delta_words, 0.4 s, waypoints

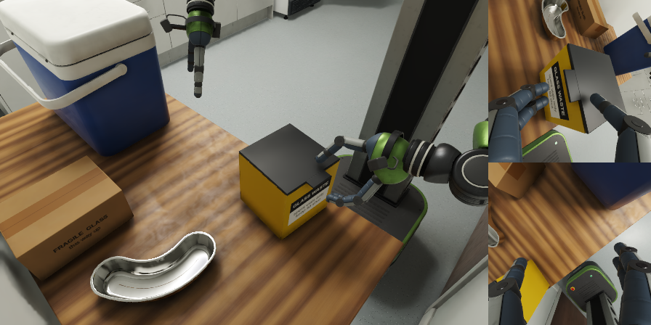R -123 412 685, -16 97 -16, -17 13 98, 126, tips 0 -75 146, 12 74 147, -12 74 147. L 160 468 408, -75 64 18, -27 -54 79, 62, tips 0 40 145, 12 -39 146, -12 -39 146. Camera 632, -1 72 69, 100 2 0

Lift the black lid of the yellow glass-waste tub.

R right 0 close 24t500516499i500484499m500484499 L left 25 up 5 away 20 tipaway 0 open 1t500500500i500500500m500500500
